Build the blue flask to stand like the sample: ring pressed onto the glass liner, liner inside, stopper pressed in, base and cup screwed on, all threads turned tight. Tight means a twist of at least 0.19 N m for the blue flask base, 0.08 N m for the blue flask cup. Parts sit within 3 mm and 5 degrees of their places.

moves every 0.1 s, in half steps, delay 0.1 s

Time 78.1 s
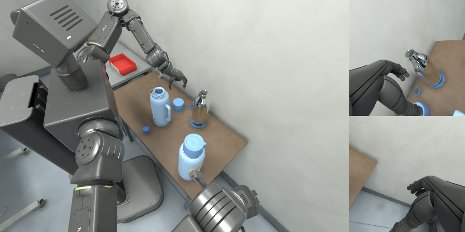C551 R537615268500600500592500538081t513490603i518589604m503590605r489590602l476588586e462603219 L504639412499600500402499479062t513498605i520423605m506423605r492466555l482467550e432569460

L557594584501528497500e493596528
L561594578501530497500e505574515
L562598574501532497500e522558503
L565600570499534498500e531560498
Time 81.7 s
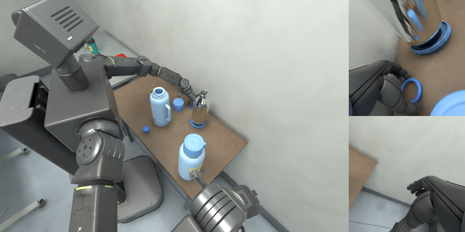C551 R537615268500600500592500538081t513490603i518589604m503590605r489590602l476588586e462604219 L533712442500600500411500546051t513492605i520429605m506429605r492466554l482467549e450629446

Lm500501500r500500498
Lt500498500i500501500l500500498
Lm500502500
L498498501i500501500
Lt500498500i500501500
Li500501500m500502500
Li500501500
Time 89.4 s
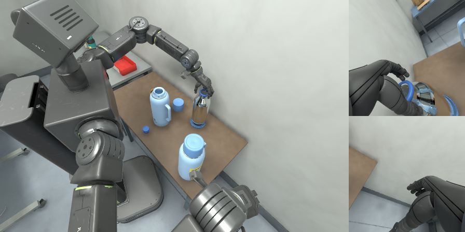C551 R537615268500600500592500538081t513490603i518589604m503590605r489590602l476588586e462603219 L536644403500600500411500546063t513499605i520423606m506423605r492466555l482467550e454582452

L493496505
L495494504
L499488498
L504480494t500499500i500501500m500501500
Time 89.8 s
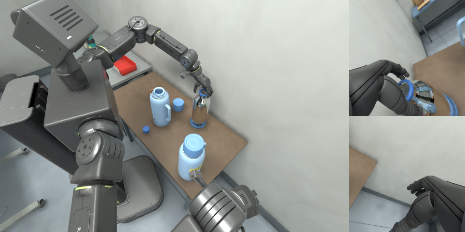C551 R537615268500600500592500538081t513490603i518589604m503590605r489590602l476588586e462603219 L535643404500600500411500546063t513499605i520423606m506423605r492466555l482467550e453581453

L508476499t500496500m500502500
L507476508t500499500
L509482518t500497500i500502500m500502500
L510488522t500488500i500507500m500506500r500500499l501500499
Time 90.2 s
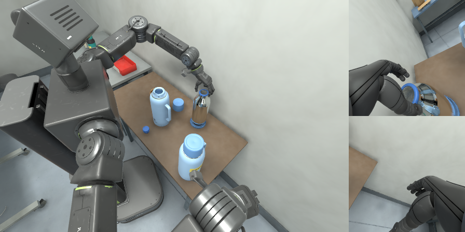C551 R537615268500600500592500538081t513490603i518589604m503590605r489590602l476588586e462603219 L537640404500600500411500546060t513496605i520424605m506425605r492466555l482467550e453581452

L507494519t500499500i500500499m500501500r500500501l501500500
Li500499500r500500501
Li500498500
hold
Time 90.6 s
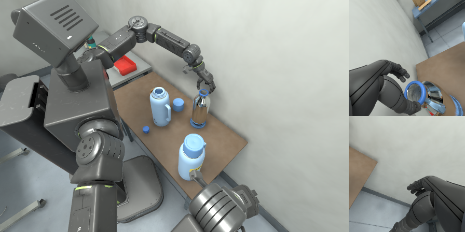C551 R537615268500600500592500538081t513490603i518589604m503590605r489590602l476588586e462603219 L538639407500600500411500546054t513493605i520426605m506427605r492466556l482467550e453581452

hold
Lt500498500i500503500m500503500
Lt500492500i500508500m500508500
Lt500489500i500512500m500512500
Lt500499500i500501500m500501500
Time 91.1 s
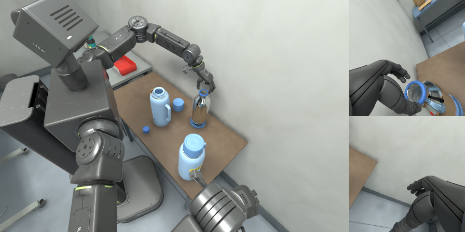C551 R537615268500600500592500538081t513490603i518589604m503590605r489590602l476588586e462603219 L538638407500600500411500546047t513491605i520431605m506432605r492466556l482467550e453581452

Lt500491499i500504500m500504499r500500499
Lt500499500m500503500
Lt500496500i500505500
Lt500492499i500504500m500503500
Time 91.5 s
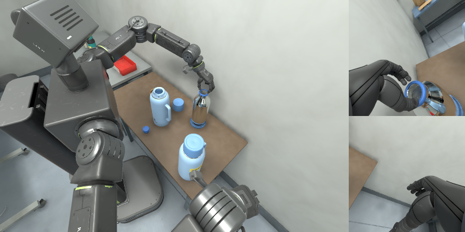C551 R537615268500600500592500538081t513490603i518589604m503590605r489590602l476588586e462603219 L538638407500600500411500546035t513484605i520437605m506437605r492466555l482467550e453581452

Lt501480495i499510498m499508497r500500498l500500498
Lt500501500i500501500m500501500r500500501l500500501
Lt500507501i500498500m500498501r500500501l500500501
L498506501
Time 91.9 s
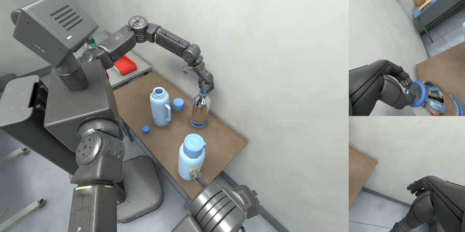C551 R537615268500600500592500538081t513490603i518589604m503590605r489590602l476588586e462603219 L538638407500600500411500546021t513476603i520442605m505441604r492466555l482467550e453581452

L498514501
L498520501
L496520501
L496520501
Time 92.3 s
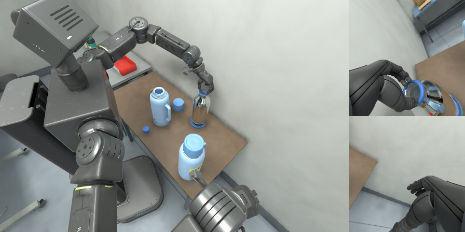C551 R537615268500600500592500538081t513490603i518589604m503590605r489590602l476588586e462603219 L539640406501600500411501546031t513483604i520439605m505439605r492466556l482467550e454582452

L496526501
hold
Li501499501m500499501
Lt500499501
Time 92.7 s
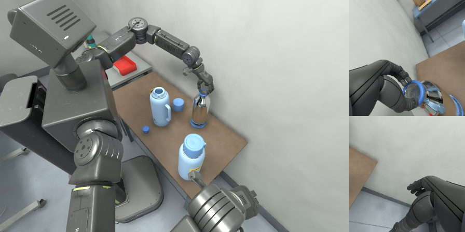C551 R537614268500600500592500538081t513490603i518589604m503590605r489590602l476588586e462603219 L539641406501600500411501546031t512483604i519440605m505440604r492466556l482467550e454583452

hold
L497524503t500499501m500498501
Li501498500
Lt500499500
L497520503i500498500m500498501
L497500503i500498500e496494501
L493478505t501503500i500495500m500495501e492484503
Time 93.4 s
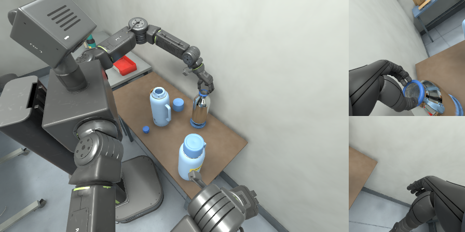C551 R537615268500600500592500538081t513490603i518589604m503590605r489590602l476588586e462603219 L538641406501600500411500546031t512482604i520439605m505439605r492466556l482467550e454583452

L479460505500504500500t501504500i500494500m501494501e478474510
L457450505500506500500i500498500m500496500
L436456504500510500500t500505500i500497500m500497499
L427466504500510500500t500503500i500499500m500499499
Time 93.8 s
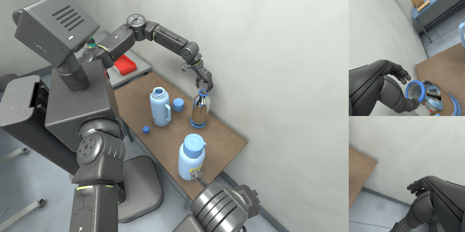C551 R537615268500600500592500538081t513490603i518589604m503590605r489590602l476588586e462603219 L535635407500600500412500548040t513486604i520434605m505433606r492466556l482467550e451579454

L426476507500512500500t500506500i500495500m500496500
L426482507498512501500t500503500i500498500m500498500
L424486508498512501500t500507500i500494500m500494500
L422486506498512501500t500502500i500498500m500498500
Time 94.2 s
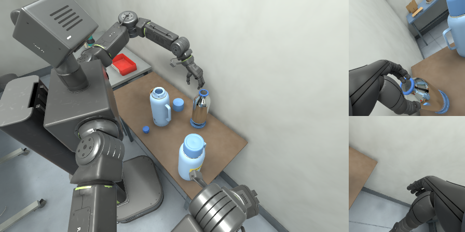C551 R537615268500600500592500538081t513490603i518589604m503590605r489590602l476588586e462603219 L521631408500600500416500554050t513492604i520429605m505429605r492466556l482467550e438578460

L422488506500514500500t500507500i500494500m500494500e440502523
L422490506501514502500t500502500i500498500m500498500e440502521
L422492506501514502500t500507500i500493500m500493500e439504519
L422492506501514502500t500502500i500498500m500498500
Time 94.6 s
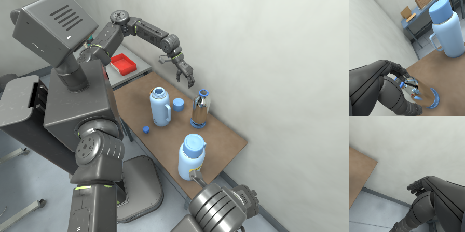C551 R537614268500600500592500538081t513490603i518589604m503590605r489590602l476588586e462603219 L509629409501600500420501560059t513496604i520425605m505425605r492466556l482467550e430578463

L424494506500514500500t500507500i500493500m500493500
L424494506498514501500t500503500i500498500m500497500
L422496506499514503500t500507500i500493500m500493500
L422498506501512502500t500503500i500497500m500497500
